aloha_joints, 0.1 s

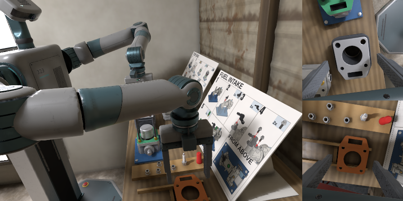R joints 94 38 -101 78 -85 82 -65, 712 -295 75, 0 0 -100, 97 24 0, 98. L joints 104 30 -106 120 -84 76 8, 497 97 108, 0 0 -100, -99 -17 0, 116. Torso joints 683. Base. Camera 730 -701 493, -21 89 -39, 98 18 -13
[1.821, 0.518, -1.854, 2.096, -1.461, 1.326, 0.133, 0.91, 1.642, 0.666, -1.761, 1.354, -1.484, 1.437, -1.140, 0.77, 0.683, 0.000, 0.000, 0.000]

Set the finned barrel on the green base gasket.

[1.757, 0.511, -1.894, 2.097, -1.548, 1.287, 0.155, 0.91, 1.641, 0.665, -1.761, 1.353, -1.485, 1.436, -1.141, 0.77, 0.684, 0.000, 0.000, 0.000]
